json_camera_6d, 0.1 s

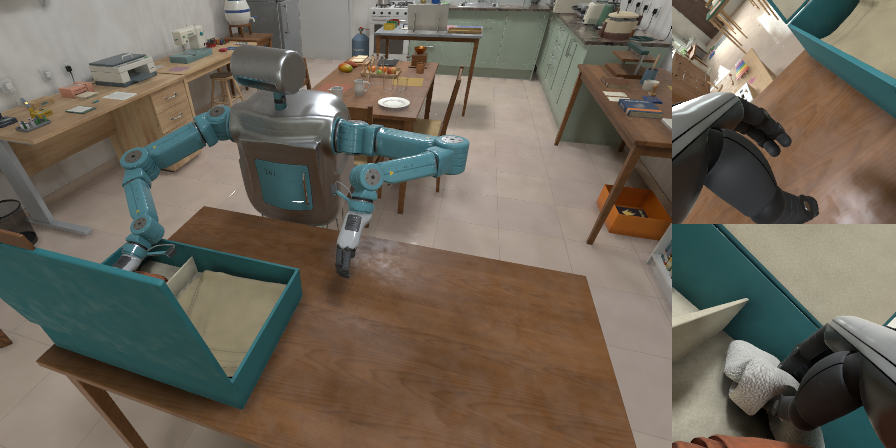R -579 222 973, -13 98 17, -29 12 -95, 6, tips 10 38 123, 20 57 125, 4 61 125. L 31 99 934, 2 80 60, 31 -58 75, 57, tips 15 -11 124, 21 -83 125, 4 -83 125. Base. Camera 1592, -2 -80 -60
{"right": {"position": [-0.579, 0.222, 0.973], "rotation": [0.950, 0.169, -0.263, -0.285, 0.123, -0.950], "gripper": 0.006, "thumb": [0.010, 0.038, 0.123], "index": [0.020, 0.057, 0.125], "middle": [0.004, 0.061, 0.125]}, "left": {"position": [0.031, 0.099, 0.934], "rotation": [-0.949, -0.176, 0.261, 0.314, -0.578, 0.753], "gripper": 0.057, "thumb": [0.015, -0.011, 0.124], "index": [0.021, -0.083, 0.125], "middle": [0.004, -0.083, 0.125]}, "base": [0.000, 0.000, 0.000]}

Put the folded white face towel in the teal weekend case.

{"right": {"position": [-0.581, 0.227, 0.970], "rotation": [0.950, 0.170, -0.264, -0.288, 0.138, -0.948], "gripper": 0.000, "thumb": [0.018, 0.058, 0.115], "index": [0.020, 0.045, 0.119], "middle": [0.004, 0.052, 0.122]}, "left": {"position": [0.031, 0.099, 0.934], "rotation": [-0.949, -0.176, 0.261, 0.314, -0.578, 0.753], "gripper": 0.057, "thumb": [0.015, -0.011, 0.124], "index": [0.021, -0.082, 0.125], "middle": [0.004, -0.083, 0.125]}, "base": [0.000, 0.000, 0.000]}
